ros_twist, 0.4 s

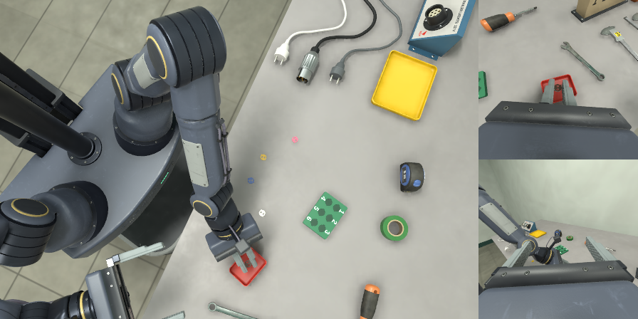R 376 -84 285, 57 82 -7, 82 -58 -3, 110. L 484 10 60, 64 -33 -70, -46 -89 0, 15. Camera 440 46 937, -13 17 -98, 82 58 -1

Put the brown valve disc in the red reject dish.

right_twist: {linear: {x: -0.001, y: 0.000, z: 0.000}, angular: {x: 0.00, y: 0.00, z: 0.00}}
right_gripper: {position: 0.110}
left_twist: {linear: {x: 0.001, y: -0.007, z: -0.030}, angular: {x: 0.00, y: 0.01, z: -0.03}}
left_gripper: {position: 0.012}
